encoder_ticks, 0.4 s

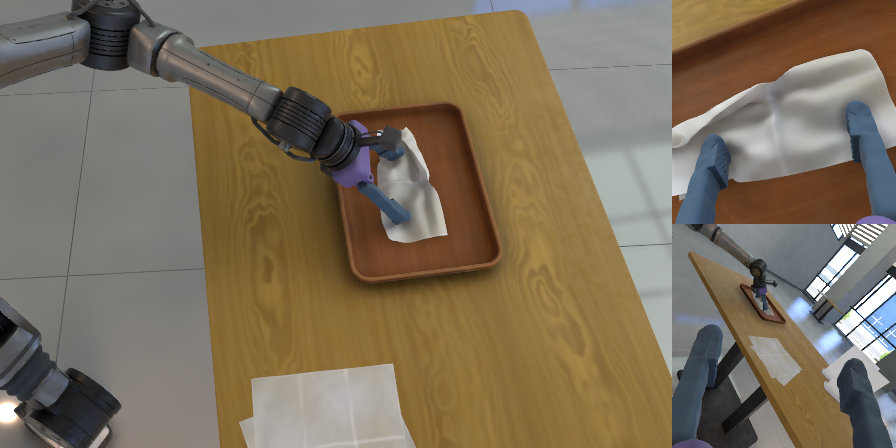R joints 24 31 -6 112 -67 75 -72, 439 -141 1023, 4 100 -7, 91 -1 40, 100. L joints -15 60 14 94 -146 57 43, 457 670 773, 53 41 -75, 61 -79 0, 100. Torso joints 162. Camera 787 63 1769, -31 42 -85, 81 59 0
2325,2401,1980,3322,1285,2901,1231,100,1882,2731,2210,3120,389,2691,2533,100,162

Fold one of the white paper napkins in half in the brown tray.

2326,2401,1978,3322,1284,2900,1231,100,1971,2741,2144,3038,412,2669,2495,100,162
